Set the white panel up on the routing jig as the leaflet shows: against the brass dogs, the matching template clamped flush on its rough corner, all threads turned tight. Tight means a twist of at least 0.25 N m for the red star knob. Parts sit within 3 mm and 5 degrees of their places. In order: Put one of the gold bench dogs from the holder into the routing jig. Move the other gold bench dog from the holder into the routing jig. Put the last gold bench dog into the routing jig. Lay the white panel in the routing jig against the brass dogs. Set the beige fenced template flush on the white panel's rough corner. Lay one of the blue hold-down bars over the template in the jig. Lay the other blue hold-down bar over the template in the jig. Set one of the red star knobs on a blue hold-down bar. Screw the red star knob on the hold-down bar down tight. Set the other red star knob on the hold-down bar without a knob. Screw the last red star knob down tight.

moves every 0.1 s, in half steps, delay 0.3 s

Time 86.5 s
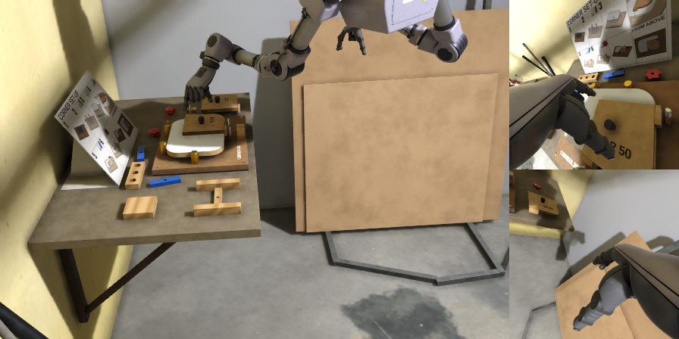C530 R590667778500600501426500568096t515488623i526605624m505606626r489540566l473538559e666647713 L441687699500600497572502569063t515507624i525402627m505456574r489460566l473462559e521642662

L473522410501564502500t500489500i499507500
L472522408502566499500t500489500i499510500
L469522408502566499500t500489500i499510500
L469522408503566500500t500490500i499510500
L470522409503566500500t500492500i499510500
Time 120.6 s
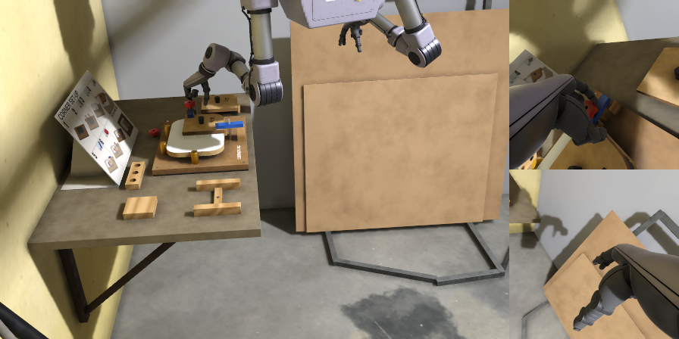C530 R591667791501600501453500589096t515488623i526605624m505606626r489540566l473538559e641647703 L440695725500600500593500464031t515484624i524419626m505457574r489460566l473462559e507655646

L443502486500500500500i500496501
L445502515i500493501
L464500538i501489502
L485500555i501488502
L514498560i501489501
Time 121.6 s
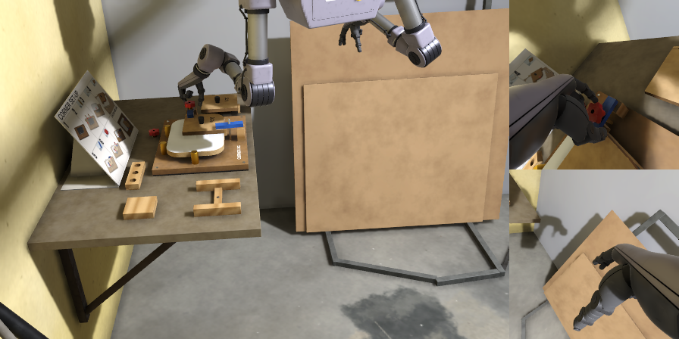C530 R591667791501600501453500589096t515488623i526605624m505606626r489540566l473538559e641647703 L435695727500600500593500463031t515483624i524418626m505457574r489460566l473462559e501656648

L488502439i499509500
L456502443i499505500
L441502483i500498500
L445502515i500494500
L463500541i501491501
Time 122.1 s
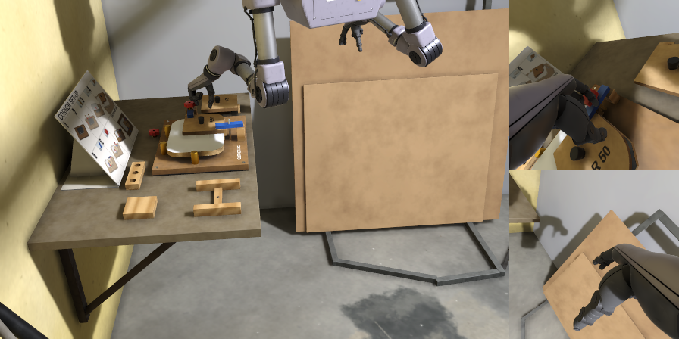C530 R592667790501600500453500588096t515488623i526605624m505606626r489540566l473538559e641647703 L440695717499600500593501462026t515484624i523429625m505457574r489460566l473462559e502654636

L483500556i501488502
L512498561i501489501
L538502549i500497500
L549502515
L550502489i499504500
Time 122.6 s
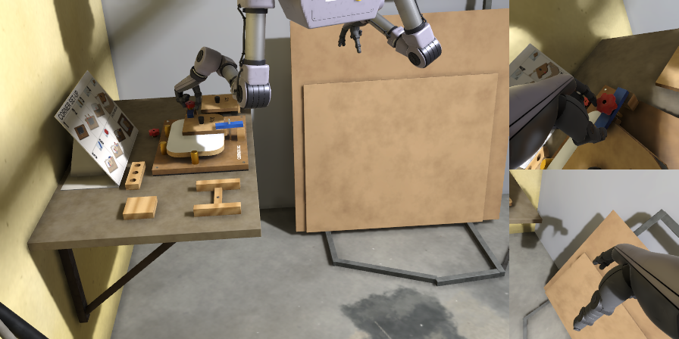C530 R591668790501600500453500588096t515488623i526605624m505606626r489540566l473538559e641647703 L430695722499600500593501464030t515483624i523421626m505457574r489460566l473462559e495655644

L539502465i499506500
L520502444i499509500
L486502440i499508499
L455502449i500503500
L442500484
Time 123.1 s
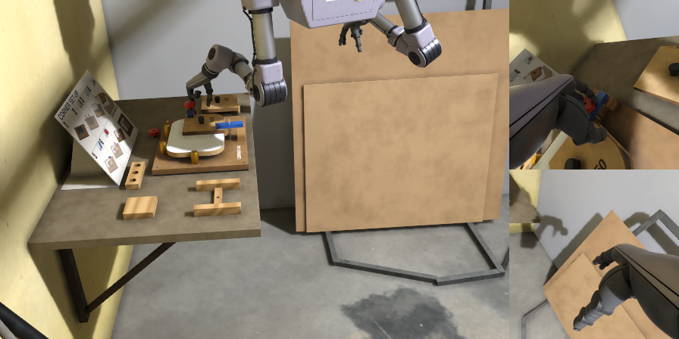C530 R592667791501600501454500589096t515488623i526605624m505606626r489540566l473538559e641647703 L442696724500600501593501462031t515484624i524419626m505457574r489460566l473462559e507655643

L445500515i500494501
L462500539i501491501
L481500558i501488501
L511498563i501488501
L539500553i500496500
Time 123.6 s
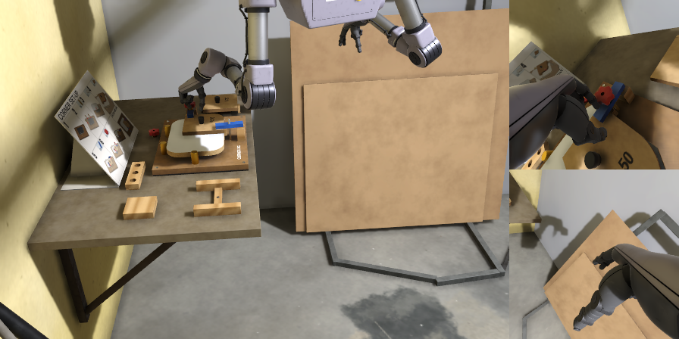C530 R591668790501600500453500588096t515488623i526605624m505606626r489540566l473538559e641647703 L431696716500600499593500463024t515483624i522432625m505457574r489460566l473462559e494654638

L549502515
L550502489i500503500
L539502465i499504500
L520502447i499509500
L487502437i499510500
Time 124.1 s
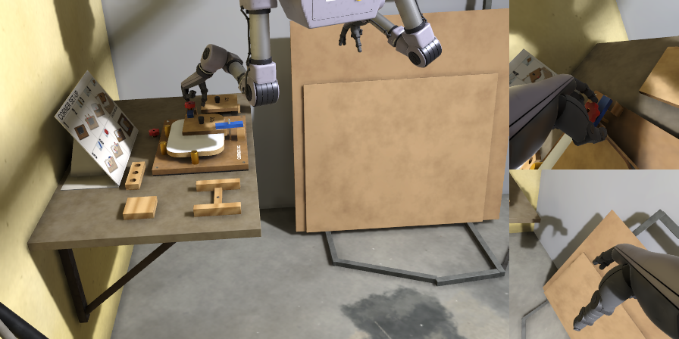C530 R591667791501600501453500589096t515488623i526605624m505606626r489540566l473538559e641647703 L437696726499600500593501463032t515483624i524416626m505457574r489460566l473462559e505656647

L454502444i499506500
L441500483i500499500
L444500519i500495500
L456500547i501492501
L469500565i501488502
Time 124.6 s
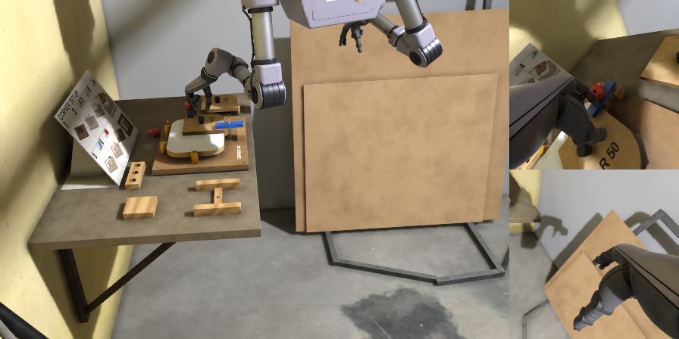C530 R591668790501600500453500588096t515488623i526605624m505606626r489540566l473538559e641647703 L437696715499600500593501463025t515484624i522431625m505457574r489460566l473462559e499653635

L487498558i501488501
hold
Li500501500
hold
Li500503500
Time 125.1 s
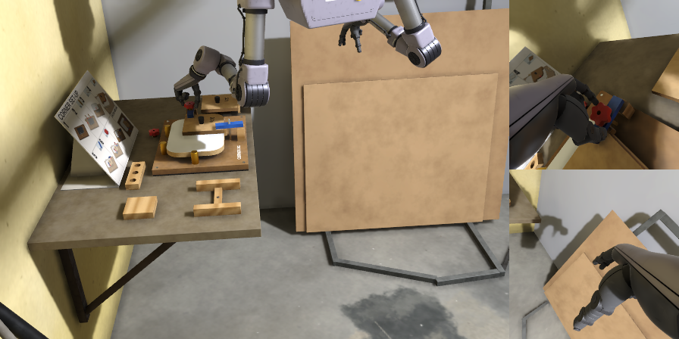C530 R592667791501600501453500589096t515488623i526605624m505606626r489540566l473538559e641647703 L429696726500600500593500463030t515483624i523421626m505457574r489460566l473462559e493655645

hold
L499500498500502500500
L500500500500504500500
L500500500500484500500
L500502500500446500500
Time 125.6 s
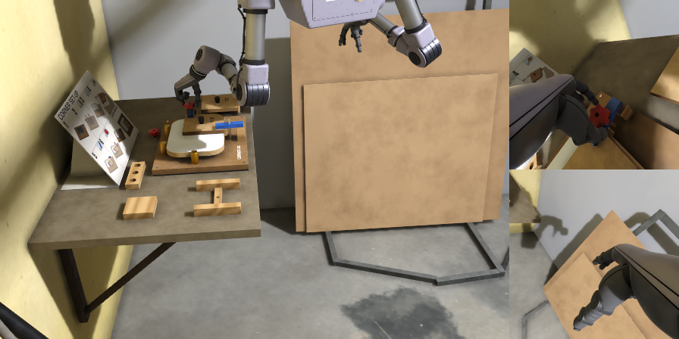C530 R591667790501600500453500589096t515488623i526605624m505606626r489540566l473538559e641647703 L428696725500600500593500463029t515484624i523423626m505457574r489460566l473462559e492655645

L504502502500418500500t500497500i499503500
L504502502500406500500t500493500i499507500
L503502500500426500500t500490500
Lt500496500i499505500
L499500498497500500500t501496499i499505499
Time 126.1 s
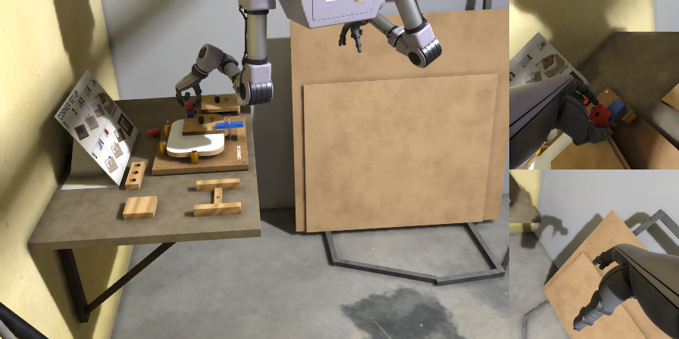C530 R591667791501600501453500589096t515488623i526605624m505606626r489540566l473538559e641647703 L429697725500600500600500503026t515482624i523425626m505457574r489460566l473462559e497657658

L497500500499520498500t503484496i499516495m500500497r500500498l500500498
L497500500500536500500t504473492i498526491r500500497
L497500500500554500500t504469490i498528489m500500497r500500497l500500497
L497500500500564500500t504468490i498529489m500500497r500500497
L497500500501568502500m500500497r500500497l500500498
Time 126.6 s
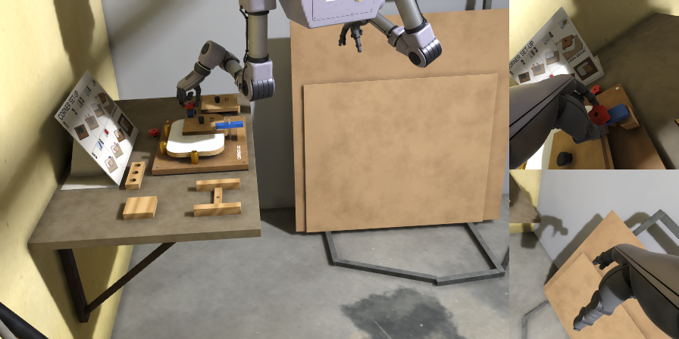C530 R591667791501600501453500588096t515488623i526605624m505606626r489540566l473538559e641647703 L429697725501600500599499517019t514478624i522431625m505457573r489459565l473462558e496657658

L497500500501568502500m500500497r500500497l500500498
L497500500500568500500m500500497r500499497l500500498
L496500501500568500500t506470490i498528489m500500497r500499497l500499498
L496500501502568499500
L496500501502568499500t506472491i498526490m500500497r500499498l500499498
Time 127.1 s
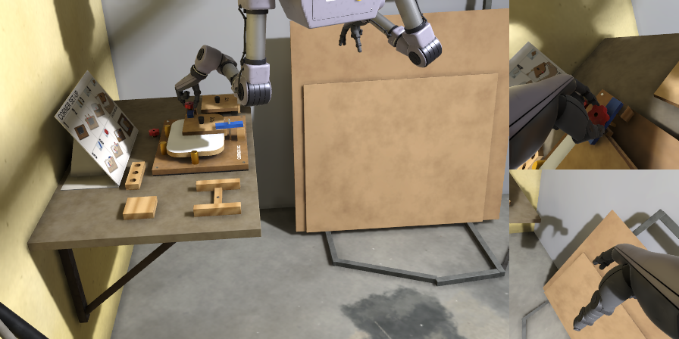C530 R591667791501600500453500588096t515488623i526605624m505606626r489540566l473538559e641647703 L429697725500600500592500460018t513477624i522431625m505457568r489459560l473462555e491655643

L496500501502568499500t505472491m500499498l500499498
L498500501500568500500m500499498r500499499
L497500502500568500500m500499499l500499499
L497500502502568499500
L497500502502566499500
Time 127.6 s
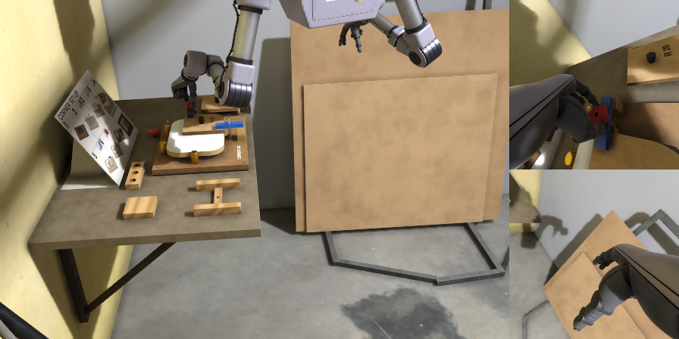C530 R591667790501600500453500588096t515488623i526605624m505606626r489540566l473538559e641647703 L428697725500600499552499415019t514477624i522431625m505456564r488458556l472461552e474648631

L497500502502568499500
L497500502502568499500
L497500502500568500500
L498500504500568500500
L500500503499568498500t504471491i498527490
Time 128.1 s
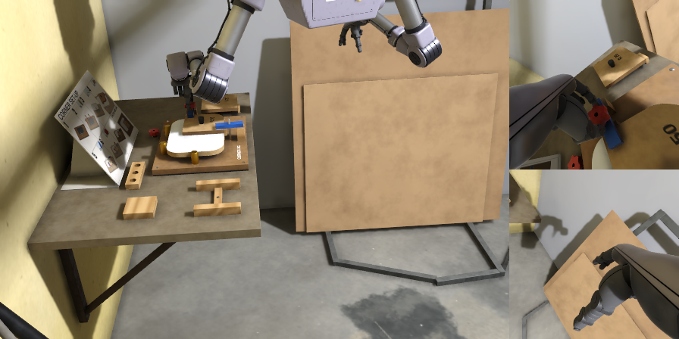C530 R591667790501600500453500588096t515488623i526605624m505606626r489540566l473538559e641647703 L428697726500600500494500400019t514477624i522431625m505455563r488457556l472460551e457640629

L500500503500568497500
L500500503502570499500
L500500503500568500500
L500500503500568500500
L500500503499568498500
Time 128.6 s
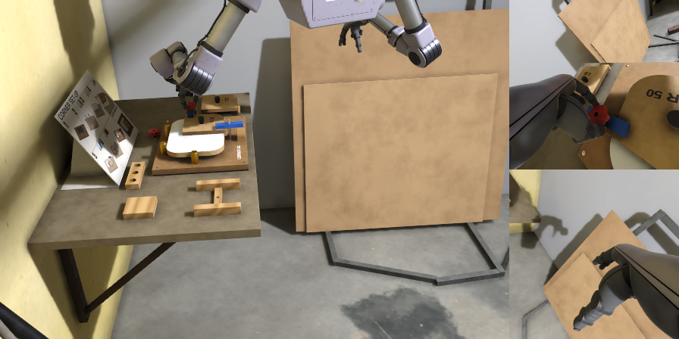C530 R591667790501600501453500588096t515488623i526605624m505606626r489540566l473538559e641647703 L429697726500600500438500421019t514477624i522431625m505455563r488457556l472460551e449638640

L501500502499568498500t504472491i498526490
L502500503498570501500
L501500502498554501500t501486497i499514497
L501500502499528498500t499500500i500501500
L500500500499510498500t498500500i500499500
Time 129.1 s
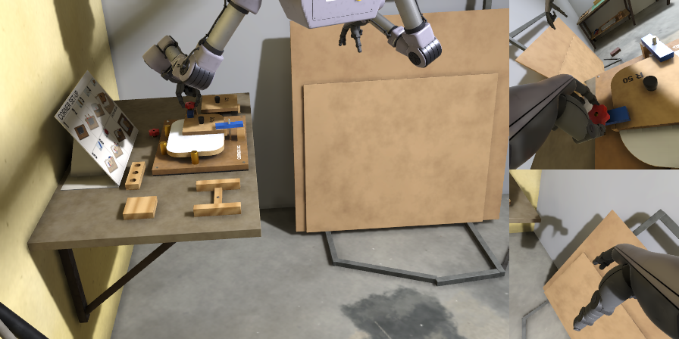C530 R591667791501600501453500589096t515488623i526605624m505606626r489540566l473538559e641647703 L429697726500600500404500471019t515477624i522431625m505455563r488457556l472460551e450642659

Lt498500500
Lt498500500
Lt499501500i500500499
Lt499504500i500496500m500500501
Lt500507499i501493500m500501505r500502505l500501504
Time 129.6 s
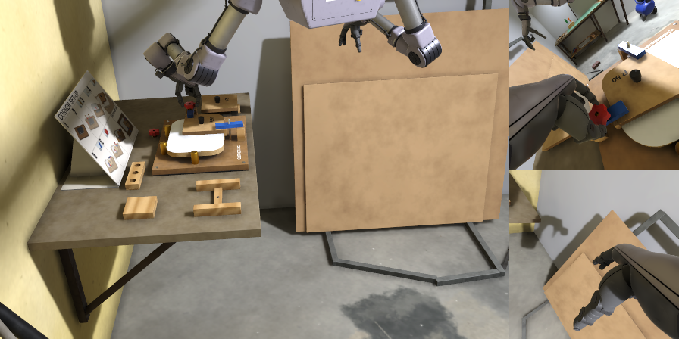C530 R591667791501600501453500589096t515488623i526605624m505606626r489540566l473538559e641647703 L429697727500600500401500489023t516479625i523428626m505455563r488457556l472460551e451642664

Lt500505499m500500506r500501505
Lt500502500i500498500m500500506r500501505l500501505
Lt500499500i500501500m500500506r500501505l500501504
Lm500501505r500501505l500501504
Lt500499500
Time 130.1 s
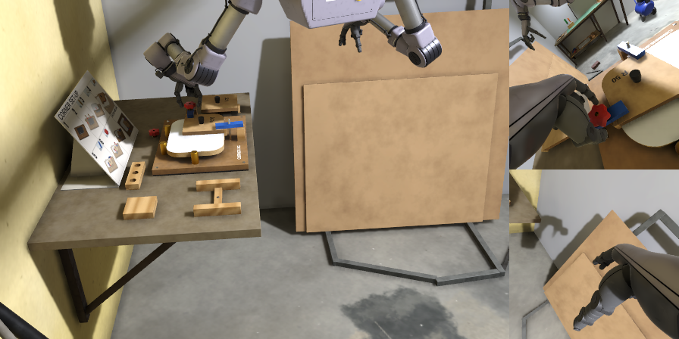C530 R591667791501600501453500588096t515488623i526605624m505606626r489540566l473538559e641647703 L429697727500600500401500489032t515486624i523422626m505456569r488459561l473461555e451642664

hold
hold
L500500500500504500500
L500500500500500500500
L500500500500468500500
L498500497498432501500
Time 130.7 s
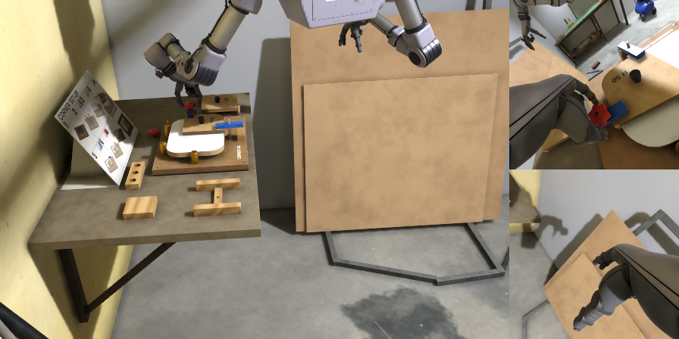C530 R591667790501600500453500588096t515488623i526605624m505606626r489540566l473538559e641647703 L429697727500600500400500490030t515484624i523423626m505457574r489460566l473462559e452642664

L498500494500414500500
L499500496503408500500
L500500497503406500500
L499500498500406500500
L499500498502408499500
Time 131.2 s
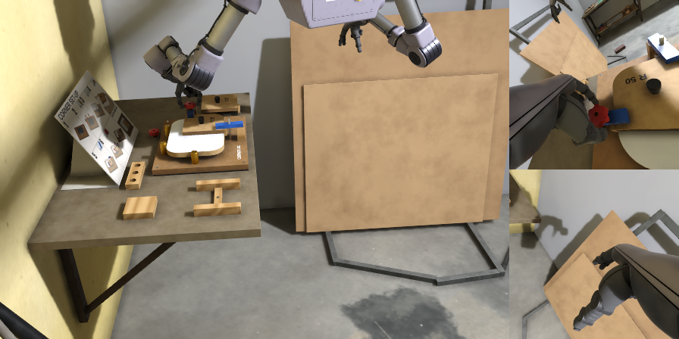C530 R591667791500600500453500588096t515488623i526605624m505606626r489540566l473538559e641647703 L429697726500600499420499439029t515484624i523423626m505457574r489460566l473462559e449640646

L499498498503408500500
L500500497501410502500
L502500499501408502500
L502500499501408502500
L500498497502408503500t500499500i500502500
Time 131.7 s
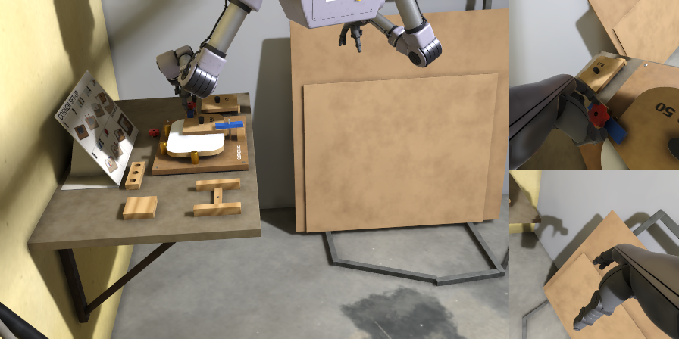C530 R591667790501600500453500588096t515488623i526605624m505606626r489540566l473538559e641647703 L428697725501600498491499400029t515484624i523423626m505457574r489460566l473462559e457640629

L499500498500406503500t500495500i500505500
L499500498500412503500t500492500i499508500
L500500500500446503500t500490500i500505500
L500500500500486503500t500497500i500505500
L497500500498512501500t501496499i499506498
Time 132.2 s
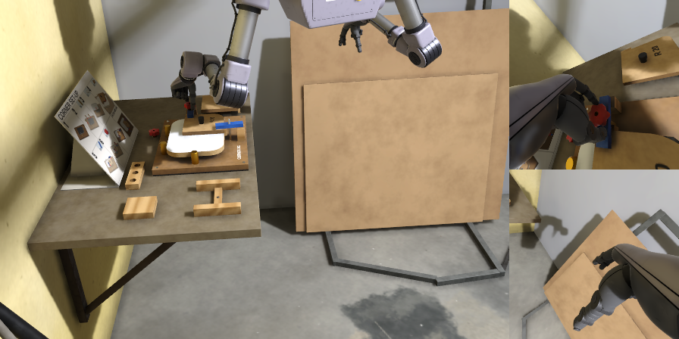C530 R591667791501600501453500589096t515488623i526605624m505606626r489540566l473538559e641647703 L428697725501600500567499425023t515480624i523428626m505457574r489460566l473462559e481651634

L498500501498528501500t502484496i498518495m500500498r500500498l500500498
L498500501500546500500t503472492i498527490m500500497r500500497
L498500501500560500500t503470490i498529489m500500497r500500497l500500497
L498500501500566500500t502469490i498529489m500500497r500500497
L500500503502568499500m500500497r500500497l500500498
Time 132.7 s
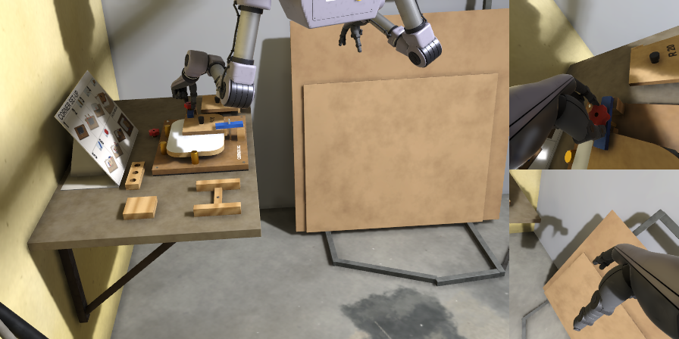C530 R591667791501600501453500588096t515488623i526605624m505606626r489540566l473538559e641647703 L428697725500600499558499418019t516478624i522431625m505457572r489460564l473462558e478650632

L500500503502570499500t500469490m500500497r500500497l500500498
L500500503502566499500m500500497r500500497l500500498
L501498502502552499500
L501500502499536498500t497469489m500500497r500499497l500499498
L503500500499528498500
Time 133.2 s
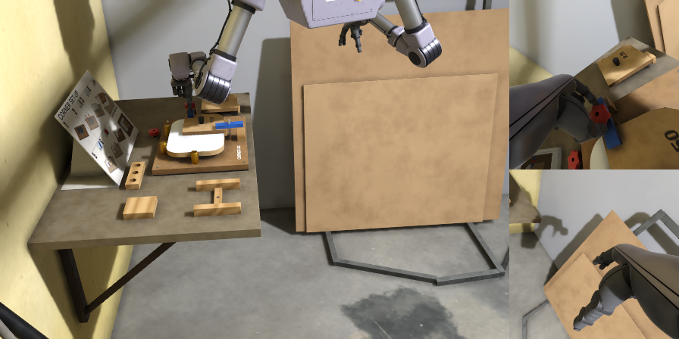C530 R591667790501600500453500588096t515488623i526605624m505606626r489540566l473538559e641647703 L428697726499600500503500400019t519478624i522431625m505457567r489460559l473462554e460641628

L503500500502526499500
L503500500502526499500t495469490m500499498r500499499l500499498
L500500500498492501500
hold
L502500499500494500500
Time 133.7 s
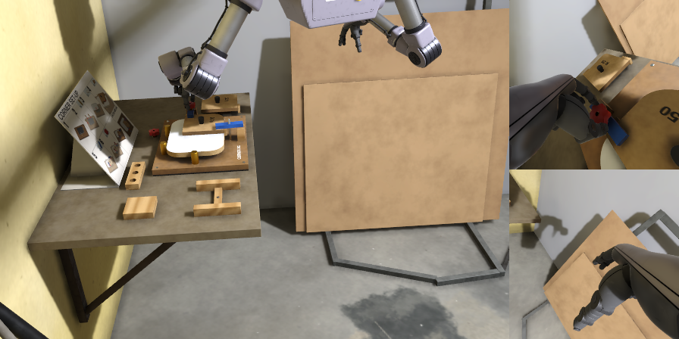C530 R591667790501600500453500588096t515488623i526605624m505606626r489540566l473538559e641647703 L428697726500600500478500402019t520478624i522430626m505456564r488458556l472461552e454638630

hold
hold
L498498501t497475492i498525491r500499500
L498496501t498489498i499511498
L500492500t500501500i500499500r500501500
L500486500r500501500
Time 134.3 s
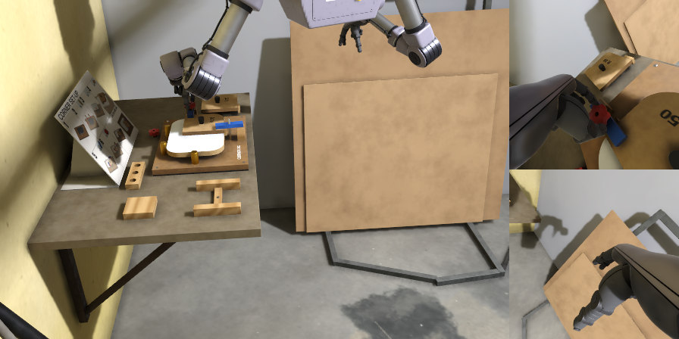C530 R591667791501600501453500588096t515488623i526605624m505606626r489540566l473538559e641647703 L428697726499600500486500401020t517478624i522431626m505456563r488457556l472460551e456639629

L500472500
L497464500500500500500t500500499i500500499
L490470497500496500500t500502500i500498500
L477484493500492500500t499505500i501494500m500501505r500501504l500501504
L452490484499482498500t498506500i500494500m500500506r500501505
